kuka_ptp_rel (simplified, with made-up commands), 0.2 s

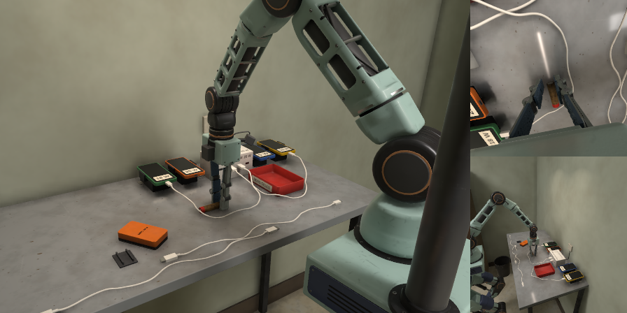R joints -15 38 -17 105 16 39 82, 517 15 822, 0 0 -100, -100 5 0, 27. Torso joints 312. Base. Camera -228 604 1316, 71 -61 -36, -64 -77 3

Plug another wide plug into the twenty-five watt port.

PTP_REL {A1 0.02, A2 0.06, A3 0.01, A4 -0.07, A5 0.01, A6 0.03, A7 -0.01}
SET_base({forward -3.7, left -3.0, turn_left 0.00})
